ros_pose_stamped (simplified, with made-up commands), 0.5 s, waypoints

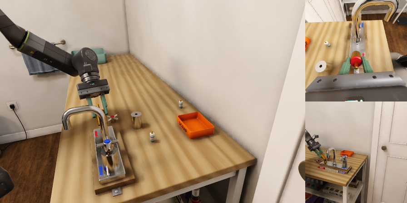R 439 -331 924, -36 -55 -75, -83 56 0, 34. Camera 22 -834 1262, 76 49 -44, 52 -85 -5
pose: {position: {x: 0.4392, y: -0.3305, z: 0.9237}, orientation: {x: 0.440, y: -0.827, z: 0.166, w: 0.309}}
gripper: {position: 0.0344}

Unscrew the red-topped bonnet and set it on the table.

pose: {position: {x: 0.4353, y: -0.3375, z: 0.9296}, orientation: {x: 0.453, y: -0.856, z: 0.119, w: 0.220}}
gripper: {position: 0.0004}
